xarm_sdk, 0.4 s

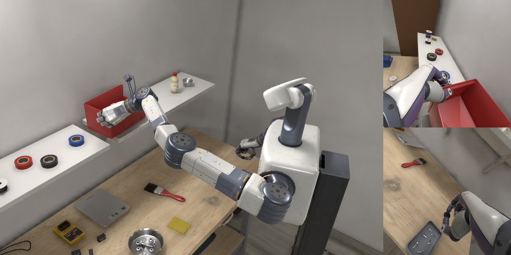R 244 -492 138, 15 1 -99, 99 -6 15, 6, tips 18 31 107, 18 61 108, 6 45 62, -10 43 56, -22 42 50. L 800 -69 513, 73 -34 -59, -39 -92 6, 0, tips 16 -39 124, 21 -51 125, 5 -51 125, -12 -50 121, -28 -48 109. Base. Camera 94 1124 1327, 22 -82 -54, -96 -29 5
right.set_servo_cartesian([244.3, -492.3, 138.4, 171.6, -0.8, 86.8])
right.set_gripper_position(57)
right.move_thumb(17.8, 31.5, 106.6)
right.move_index(18.0, 60.6, 108.0)
right.move_middle(6.1, 45.2, 62.4)
right.move_ring(-10.0, 42.9, 55.9)
right.move_little(-22.0, 41.9, 50.5)
left.set_servo_cartesian([800.2, -69.4, 512.7, 174.6, -53.7, -18.4])
left.set_gripper_position(0)
left.move_thumb(15.6, -39.0, 124.0)
left.move_index(21.0, -50.8, 125.1)
left.move_middle(5.1, -50.9, 124.9)
left.move_ring(-12.0, -49.8, 121.5)
left.move_little(-27.9, -48.0, 109.2)
base.move(0.0, 0.0, 0.0)

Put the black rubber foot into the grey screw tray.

right.set_servo_cartesian([206.1, -503.1, 94.2, 178.2, 0.3, 80.2])
right.set_gripper_position(0)
right.move_thumb(16.8, 35.5, 103.6)
right.move_index(19.2, 53.7, 104.7)
right.move_middle(6.1, 44.3, 63.0)
right.move_ring(-10.2, 43.1, 55.8)
right.move_little(-21.6, 41.9, 50.4)
left.set_servo_cartesian([800.0, -69.3, 513.0, 174.2, -53.7, -18.1])
left.set_gripper_position(1)
left.move_thumb(21.3, -79.2, 99.8)
left.move_index(18.7, -28.1, 112.9)
left.move_middle(5.0, -40.9, 119.6)
left.move_ring(-11.0, -43.8, 118.5)
left.move_little(-27.8, -47.1, 108.9)
